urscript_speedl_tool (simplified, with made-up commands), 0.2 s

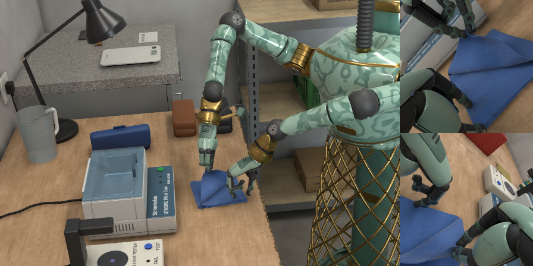R -25 798 1319, 0 100 0, -34 0 -94, 0, tips 13 33 103, 14 46 104, 6 37 55. L 54 845 1259, 2 100 0, 99 -2 16, 15, tips 12 -20 105, 13 -58 105, 6 -37 62. Camera 867, -3 47 88, 100 6 0

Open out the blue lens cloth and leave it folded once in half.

right: speedl(in_tool([0.000, 0.000, 0.000, 0.00, 0.00, 0.00]), a=5)
right: rq_move(254)
right: set_thumb([0.000, 0.000, 0.000])
right: set_index([0.000, 0.000, 0.000])
right: set_middle([0.000, 0.000, 0.000])
left: speedl(in_tool([0.002, 0.003, 0.017, 0.05, 0.00, -0.08]), a=5)
left: rq_move(210)
left: set_thumb([0.000, 0.000, 0.000])
left: set_index([0.000, 0.000, 0.000])
left: set_middle([0.000, 0.000, 0.000])
